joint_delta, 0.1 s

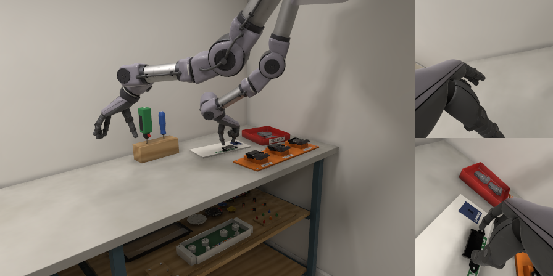R joints 9 7 50 -18 -87 142, 308 -430 842, -1 -1 -100, -76 -65 1, 26, tips 15 18 124, 23 74 125, 5 43 74, -11 40 66, -27 38 59. L joints 29 -15 55 160 49 -169, 623 5 996, 0 0 -100, -100 0 0, 96, tips 15 12 123, 26 -105 124, 5 -106 125, -16 -106 122, -40 -102 103. Torso joints 788. Base. Camera 114 1005 1298, 19 -94 -29, -98 -19 -3

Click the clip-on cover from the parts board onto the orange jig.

R522498445502528521499t500500500i500500500m500500500r500500500l500500500 L499500501500500500500 B500500500
